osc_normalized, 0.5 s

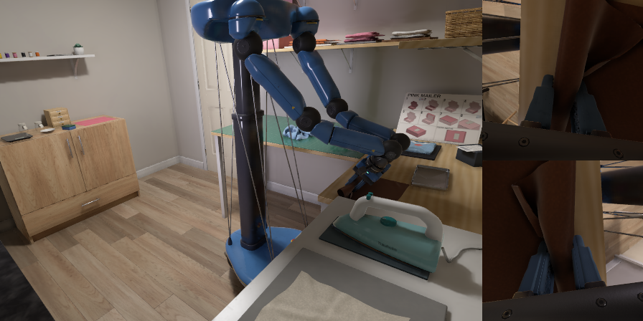R 456 -33 826, -57 0 -82, -82 0 57, 25. L 458 78 825, -57 0 -82, 82 0 -57, 24. Base. Camera 831 -1129 1380, -63 69 -36, 76 65 -6

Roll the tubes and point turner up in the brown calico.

[0.000, 0.000, 0.000, 0.000, 0.000, 0.000, 0.14, -0.002, -0.002, -0.002, -0.003, 0.001, 0.007, 0.60, 0.000, 0.000, 0.000]
